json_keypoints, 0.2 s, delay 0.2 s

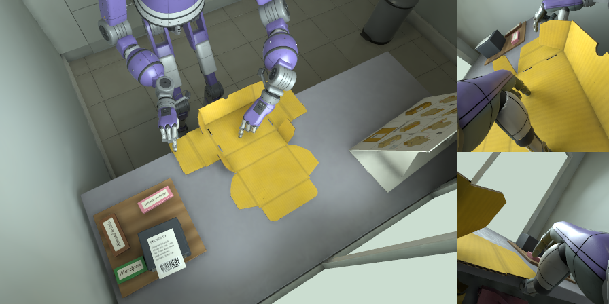R 454 -248 17, 72 -22 -66, 60 -26 75, 30, tips 15 16 125, 14 78 125, 6 43 74, -10 40 66. L 508 29 13, 1 -1 -100, -30 95 -1, 72, tips 15 14 122, 15 -104 124, 6 -44 75, -10 -40 66. Base. Camera 920 -320 935, -35 22 -91, 48 88 3
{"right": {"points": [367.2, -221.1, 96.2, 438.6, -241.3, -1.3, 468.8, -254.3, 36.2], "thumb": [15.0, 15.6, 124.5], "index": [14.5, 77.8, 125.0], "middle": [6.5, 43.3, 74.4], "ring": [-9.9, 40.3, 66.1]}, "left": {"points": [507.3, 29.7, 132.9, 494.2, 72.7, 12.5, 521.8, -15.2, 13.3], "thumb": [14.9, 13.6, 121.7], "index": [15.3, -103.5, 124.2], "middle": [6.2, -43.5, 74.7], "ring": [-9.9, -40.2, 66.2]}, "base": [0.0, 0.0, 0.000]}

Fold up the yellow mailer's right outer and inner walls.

{"right": {"points": [373.8, -221.9, 153.0, 442.3, -232.6, 52.0, 474.1, -246.6, 87.2], "thumb": [14.9, 15.8, 124.5], "middle": [6.4, 43.3, 74.5], "ring": [-9.9, 40.3, 66.7]}, "left": {"points": [505.7, 31.1, 119.9, 494.3, 68.3, -0.1, 516.7, -5.8, -0.2], "thumb": [11.3, 7.7, 122.7], "index": [17.7, -91.4, 127.2], "middle": [6.2, -43.5, 74.8], "ring": [-9.9, -40.5, 65.7]}, "base": [0.0, -0.1, 0.000]}
